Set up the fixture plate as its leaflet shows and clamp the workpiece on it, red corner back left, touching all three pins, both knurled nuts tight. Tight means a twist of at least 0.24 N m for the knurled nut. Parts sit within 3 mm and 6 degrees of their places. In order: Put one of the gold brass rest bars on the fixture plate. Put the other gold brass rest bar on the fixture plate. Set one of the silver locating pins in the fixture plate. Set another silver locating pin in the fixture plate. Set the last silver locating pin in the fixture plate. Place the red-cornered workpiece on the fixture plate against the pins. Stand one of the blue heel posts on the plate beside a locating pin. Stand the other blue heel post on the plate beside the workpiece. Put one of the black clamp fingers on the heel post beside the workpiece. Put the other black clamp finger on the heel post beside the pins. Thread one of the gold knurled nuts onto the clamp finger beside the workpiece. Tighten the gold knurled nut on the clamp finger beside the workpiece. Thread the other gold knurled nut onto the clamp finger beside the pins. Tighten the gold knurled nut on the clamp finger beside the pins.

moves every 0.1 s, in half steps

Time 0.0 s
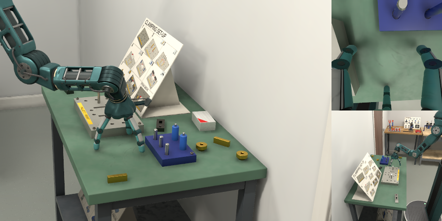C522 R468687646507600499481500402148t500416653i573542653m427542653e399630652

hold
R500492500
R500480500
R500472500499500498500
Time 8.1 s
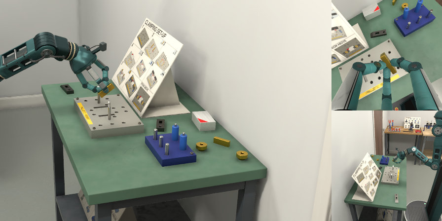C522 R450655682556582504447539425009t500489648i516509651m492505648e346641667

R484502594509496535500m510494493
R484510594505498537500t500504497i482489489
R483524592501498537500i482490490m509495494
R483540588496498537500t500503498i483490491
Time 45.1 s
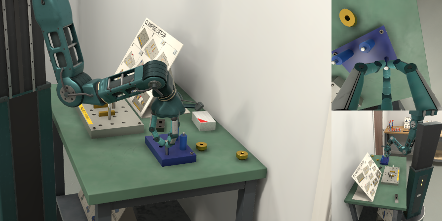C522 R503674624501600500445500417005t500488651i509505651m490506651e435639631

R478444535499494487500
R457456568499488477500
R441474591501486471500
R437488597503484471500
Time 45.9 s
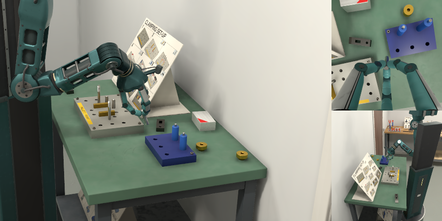C522 R482666661531594510466521408005t500488651i509505651m490506651e398640639

R443500594508484509500
R446502597502484519500
R447502599496484526500
R447502599490484528500
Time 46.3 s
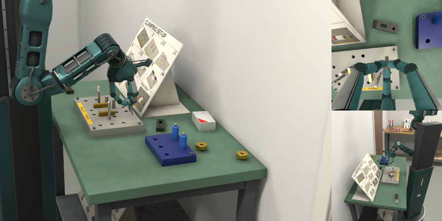C522 R469666682516598512474516405005t500488651i509505651m490506651e399640632

R448504596485486526500
R450508591484488524500
R461516571486490517500
R475520543491492510500
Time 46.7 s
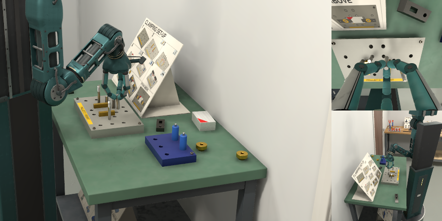C522 R459669698502600501482501402005t500488651i509505651m490506651e414642637

R490514517496496506500
R497504503
hold
hold
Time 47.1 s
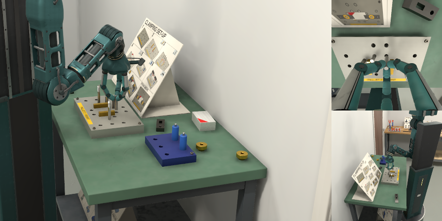C522 R458670699500600500483500402005t500488651i509505651m490506651e415642638

R503504501503500501500
R503508501
R502510499501500502500
R502512499
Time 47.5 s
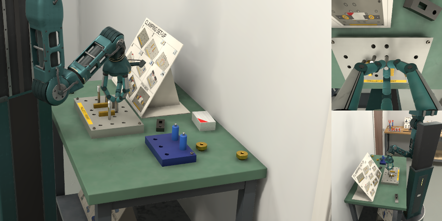C522 R459672700499600501483501402005t500488651i509505651m490506651e415642638

R500512500
R500510500i478487484m523486483
hold
R500502500
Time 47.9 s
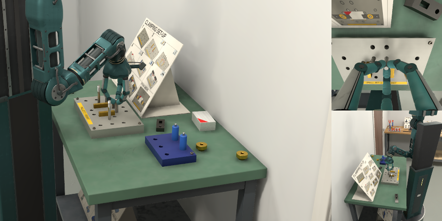C522 R459674700499600501483501402005t500488651i509505651m490506651e415642638

Rm523485483
Rm523485483
R500502500m523485483
R500514500m523485483
R500524500t500514492i483490489m518489488
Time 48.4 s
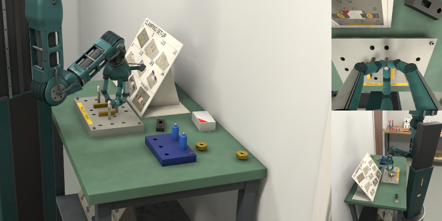C522 R459676700499600501483501402005t500488651i509505651m490506651e414642637

R500518500t500505498i494496497m506496497
Rt500499500i501500500m499500500
Rt500499500
Rt500498500i501501500m499501500
Rt500498499i502501499m498501499
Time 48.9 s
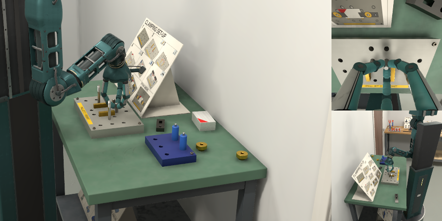C522 R459677700499600501483501402010t500486652i511506652m488507652e414642637

Rt500498499
hold
R500496500t500499501i503502501m499501501
R499474498501498497500t500498501m498501501
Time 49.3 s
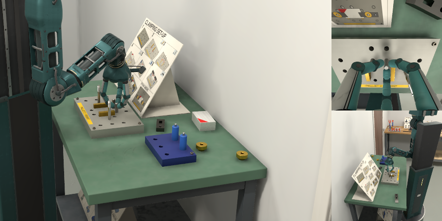C522 R459676700499600501483501401015t500484652i513507651m486508651e414642637

R500446500505496496500t500495501i506503501m495503501
R504426498511490491500t500490501i510506501m491505501
R509416496516482482500t500485501i514508501m487508501
R520416496518478477500t500483500i516509501m485509501
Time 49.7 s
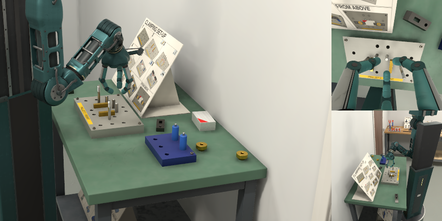C522 R461660699509599511493512401039t500472653i524514652m476514652e414642637

R533420495518478477500t500482499i517510500m483510500
R550430494515478474500t500482500i517510500m483510500
R565444494512480471500t500482500i517510500m483510500
R576460495509480470500
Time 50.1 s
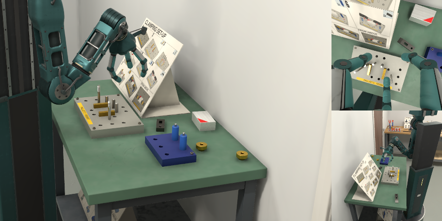C522 R473646698526594524512522403084t500449653i543525653m457525653e419641641

R585474494504480470500
R593486493499480468500
R599494492494482470500
R605500492487482480500
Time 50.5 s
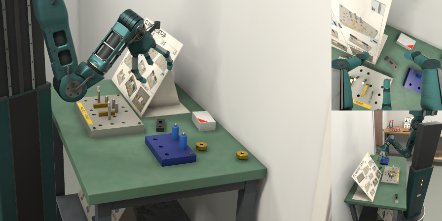C522 R494643697541587528531515406093t500446652i548528653m452527653e428640644

R608502493478480490500
R607504495473480498500
R602512495472480506500
R595528494472480512500
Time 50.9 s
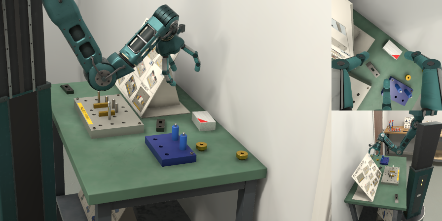C522 R516645695537591517545498411093t500445652i548528653m452527653e450633651

R587544495474480516500
R575564496476478519500
R558582497478476520500
R536594498480476519500
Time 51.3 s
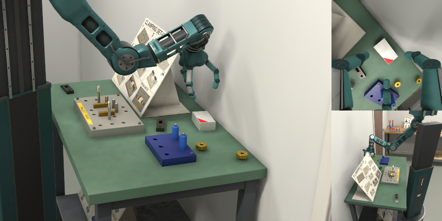C522 R531660694521598505561491421093t500445652i548528653m452527653e468622656

R519596498484478518500
R507580501488484514500
R500556500492490508500
R497528499497494503500
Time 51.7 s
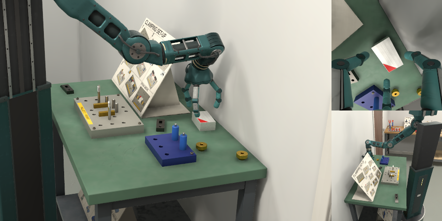C522 R532676694512599499570491429093t500445652i548528653m452527653e475614660

R497510499
R500500500500500500500
hold
hold
R498522501
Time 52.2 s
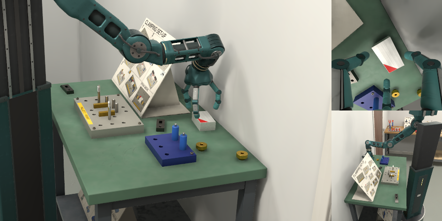C522 R532676694511599499571491430093t500445652i548528653m452527653e476613660

R498544501500502500500t500503500i498499500m502499500
R498550501t500505500i496498500m504498500
R500542500499502498500t500508500i494496500m506496500
R500526500t500511500i490494500m510494500
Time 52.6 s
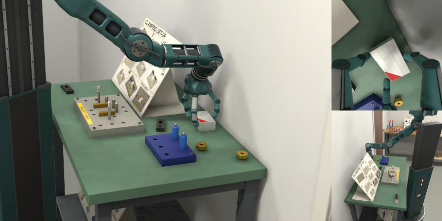C522 R532685694511599498570491429085t500450653i545526653m455526653e477612661

Rt500512500i490494500m510494500
Rt500512500i501500500m510494500
Rt500504499i495497499m505497499
Rt500512496i481489495m515491495
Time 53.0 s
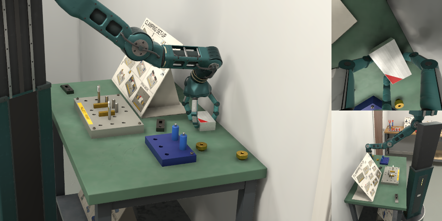C522 R532687694512599498569491429070t500461653i544525653m465520653e477611661

Rt500519493i468481490m525486490
Rt500522492i464479487m528484488
Rt500523492i462478486m527484487
R500494500t500520493m525486488
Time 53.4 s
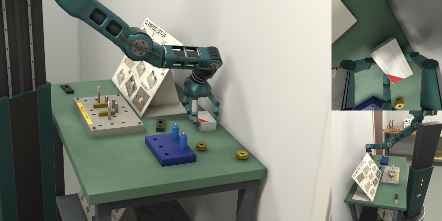C522 R532687694512599498569491429058t500469650i544526653m474515650e477611661

R503492497501500497500t500517494m522487489
R506486484501500487500
R509482470497498473500m519489490
R504476459496488460500
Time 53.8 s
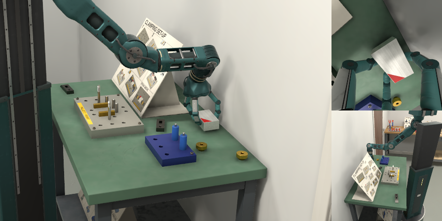C522 R533685691521598498569483429055t500472650i546526653m477513649e471618658

R499464452494470450500
R494456450492454445500
R487450454486444443500
R473450457480438448500
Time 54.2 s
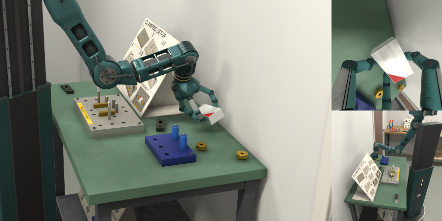C522 R533676681556582505575452454055t500472650i546526653m477513649e452633650

R460448458475436452500
R452448460471434458500
R445452463465434465500
R442458466463436470500
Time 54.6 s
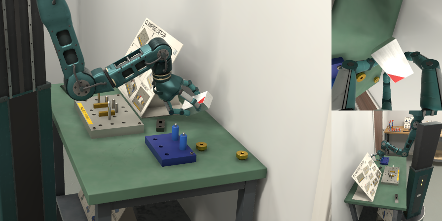C522 R523666673573565522566425504055t500472650i546526653m477513649e434639644

R441464469461436475500
R441470469458436479500
R445476469456436484500
R452480469454436489500
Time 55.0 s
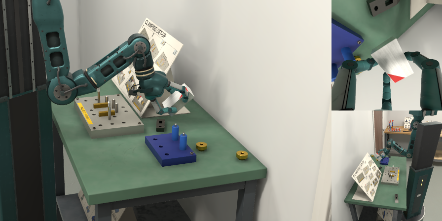C522 R510660666567564538540426554055t500472649i546526653m477513649e422641640

R459482465451436493500
R468486461448436496500
R477488456445436500500
R486488447441436506500
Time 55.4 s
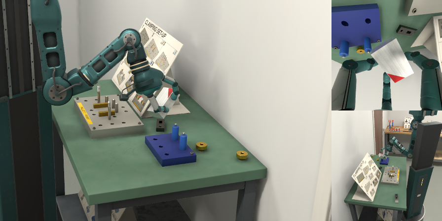C522 R502658658549578539502453588054t500472649i546527653m477513649e420641639

R495488439439436511500
R502484429436438514500
R508480423436442519500
R512478425443454520500
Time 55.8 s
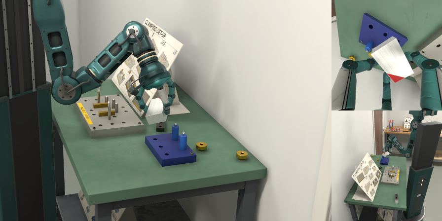C522 R500655642526595516462494592054t500473649i546527653m477513649e428641641

R514478442459472516500
R513482464475488508500t500513495m517490491
R507490486490496502500
R501494497
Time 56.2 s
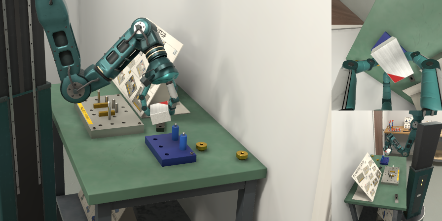C522 R502653633517599499449510586054t500473650i546527653m477513649e433640641

R500496500
Rt500512495i460477487
B497500503
B488500512
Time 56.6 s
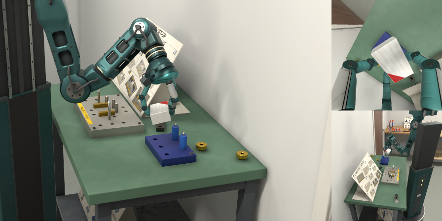C522 R502653633517599499449510586054t500473650i546527653m477513649e433640641

B475499526
R494494507 B462499540
R490492511497500499500 B451498551
B443497559
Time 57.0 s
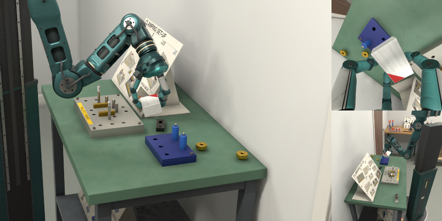C522 R492653653517599501440510580054t500473650i546527653m477513649e422640654

B439496564
R497496499 B439497562
B443497557
B450498552
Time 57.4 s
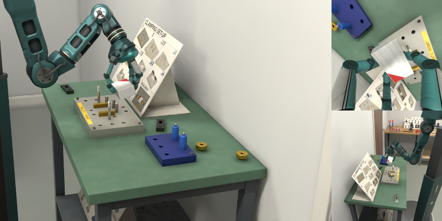C522 R468652685517598503427511567054t500473650i546527653m478513649e399640673

B460498542
B472499529
B486499513
R508500492
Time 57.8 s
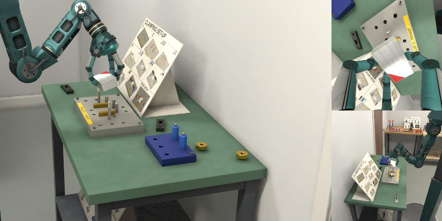C522 R453652700517598505421511560054t500473650i546527653m478513649e387640680

hold
hold
hold
hold
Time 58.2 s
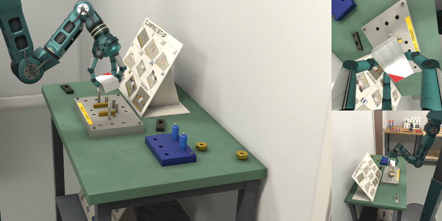C522 R455653698516598505421510560054t500473650i546527653m478513649e387640680

hold
hold
hold
R490508507498502512500
